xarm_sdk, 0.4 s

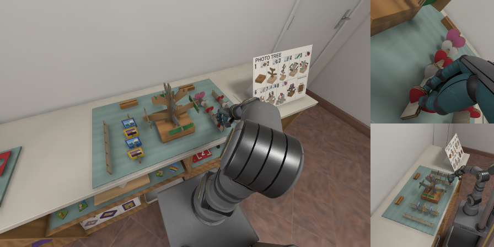R 332 -202 62, 0 -1 -100, 100 0 0, 2, tips 13 31 104, 18 46 106, 4 46 106. Base. Head -23 51. Camera 9 128 577, 58 -25 -78, -39 -92 0
arm.set_servo_cartesian([332.0, -202.2, 61.6, 180.0, 0.3, 90.2])
arm.set_gripper_position(24)
arm.move_thumb(12.8, 31.0, 104.4)
arm.move_index(18.3, 46.3, 105.8)
arm.move_middle(3.6, 45.5, 105.8)
base.move(0.0, 0.0, 0.0)
head.move(-23.2, 50.9)

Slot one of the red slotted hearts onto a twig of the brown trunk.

arm.set_servo_cartesian([335.4, -200.4, 92.7, 180.0, 0.3, 90.2])
arm.set_gripper_position(0)
arm.move_thumb(13.6, 36.1, 102.8)
arm.move_index(17.9, 43.4, 104.6)
arm.move_middle(3.7, 42.7, 104.8)
head.move(-23.1, 50.8)
